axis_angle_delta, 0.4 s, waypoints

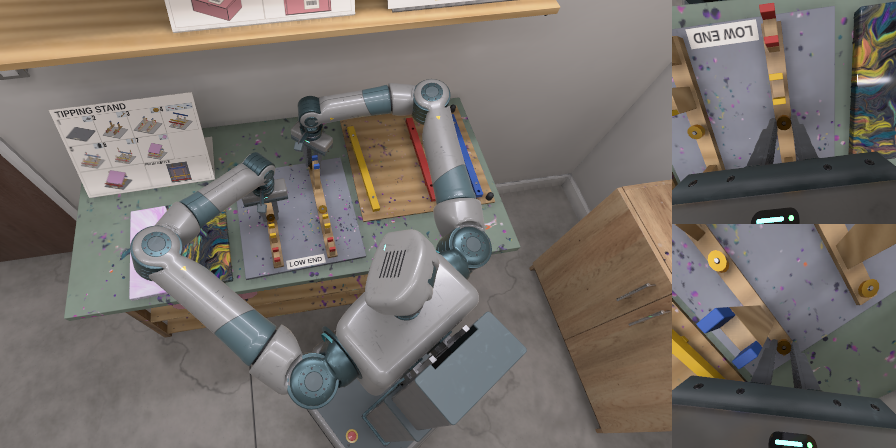R 646 -203 52, 0 0 -100, 95 31 0, 25. L 573 26 53, 0 0 -100, 44 90 0, 26. Base. Camera -43 283 1228, 35 -30 -89, -63 -77 1

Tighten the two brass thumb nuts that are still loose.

right position: 0.0 0.1 0.0; rotation: 0.00 0.01 -1.00 59.1; gripper: 0.0
left position: 0.0 0.0 0.1; rotation: 0.00 0.00 -1.00 58.9; gripper: 0.0
base: 0.0 0.0 0.0
